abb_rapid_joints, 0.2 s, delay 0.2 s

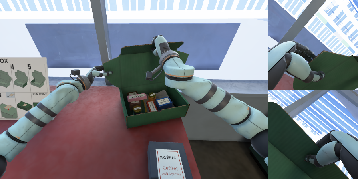R joints 77 40 -41 97 0 -55 86, 712 -55 1117, 90 23 -38, 37 9 92, 0, tips 13 31 104, 16 41 105, 7 42 104. L joints 56 47 -26 88 67 -19 92, 707 137 1010, 32 -95 1, -95 -32 0, 32, tips 13 -17 104, 17 -62 105, 3 -62 105. Torso joints 157. Base. Head 2 24. Camera 215 3 1281, 79 3 -62, 3 -100 -1
T_ROB_R: MoveAbsJ [77.1,40.0,-40.8,97.2,0.3,-55.4,86.4], vmax, fine, tool0;
T_ROB_R: g_MoveTo 0.0;
T_ROB_R: Set_thumb [12.5,30.7,104.2];
T_ROB_R: Set_index [16.4,41.2,104.9];
T_ROB_R: Set_middle [6.8,41.7,103.6];
T_ROB_L: MoveAbsJ [56.5,46.5,-26.1,87.9,66.9,-19.3,92.1], vmax, fine, tool0;
T_ROB_L: g_MoveTo 32.3;
T_ROB_L: Set_thumb [12.8,-16.9,104.4];
T_ROB_L: Set_index [17.3,-61.9,105.2];
T_ROB_L: Set_middle [3.1,-61.8,105.2];
Set_torso [156.6];
Set_base [0.0,0.0,0.0];
Set_head [1.9,24.0];

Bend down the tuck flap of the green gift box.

T_ROB_R: MoveAbsJ [73.6,39.5,-40.1,98.0,-7.1,-51.8,88.9], vmax, fine, tool0;
T_ROB_R: Set_thumb [16.3,56.7,91.3];
T_ROB_R: Set_index [16.1,27.2,98.1];
T_ROB_R: Set_middle [3.8,32.7,97.6];
T_ROB_L: MoveAbsJ [56.7,46.6,-26.4,87.6,67.2,-19.1,91.8], vmax, fine, tool0;
T_ROB_L: Set_index [17.3,-61.7,105.2];
T_ROB_L: Set_middle [3.2,-61.0,105.1];
Set_base [0.0,0.1,0.0];
Set_head [2.1,24.0];
